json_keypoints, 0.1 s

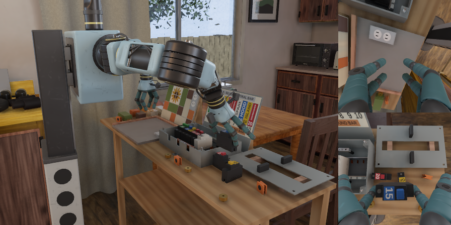R 436 -276 147, 44 5 -90, 13 -99 1, 112, tips 19 -92 115, 19 92 115, -19 44 133, -19 -44 132. L 326 253 146, 0 0 -100, -93 -37 0, 35, tips 19 25 131, 19 -26 131, -19 -25 131, -19 25 131. Base. Camera -147 -1078 497, 39 88 -26, 91 -41 -2
{"right": {"points": [383.2, -282.5, 254.5, 427.2, -210.9, 146.5, 444.8, -341.4, 147.4], "thumb": [18.6, -91.9, 115.2], "index": [18.6, 92.5, 115.0], "middle": [-18.6, 44.1, 132.6], "ring": [-18.6, -44.3, 132.4]}, "left": {"points": [325.7, 253.1, 266.3, 300.3, 243.0, 146.3, 351.2, 263.3, 146.4], "thumb": [18.7, 25.4, 130.9], "index": [18.6, -25.5, 131.0], "middle": [-18.6, -25.2, 131.0], "ring": [-18.6, 25.3, 131.1]}, "base": [0.0, 0.0, 0.000]}

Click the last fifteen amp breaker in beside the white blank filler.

{"right": {"points": [408.3, -235.2, 247.5, 400.6, -150.2, 140.5, 492.7, -244.3, 140.0], "thumb": [18.5, -91.9, 114.6], "middle": [-18.6, 25.7, 131.6], "ring": [-18.6, -25.6, 131.4]}, "left": {"points": [325.6, 253.3, 266.4, 300.1, 243.1, 146.4, 351.1, 263.4, 146.4], "thumb": [18.7, 25.7, 131.0], "index": [18.6, -25.6, 131.4], "middle": [-18.6, -25.7, 131.6], "ring": [-18.6, 25.7, 131.5]}}
